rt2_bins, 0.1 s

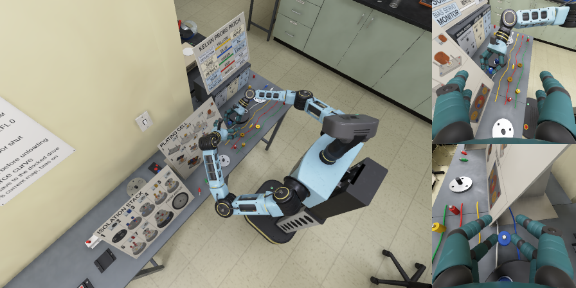R 603 -42 918, 8 76 -64, 99 -11 0, 37, tips 19 -27 131, 19 27 131, -19 18 130, -19 -17 130. L 519 89 1094, 16 -80 -58, -95 -27 12, 112, tips 19 66 131, 19 -66 131, -19 -66 131, -19 66 131. Base. Camera 158 556 2067, 31 -33 -89, -74 -67 -1

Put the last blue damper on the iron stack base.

0 128 120 135 128 128 115 170 128 128 128 128 128 128 128 128 128 128 128 128 128 128 128 128 128 128 0 128 128 128 128 128 128 128 128 128 128 128 128 128 128 128
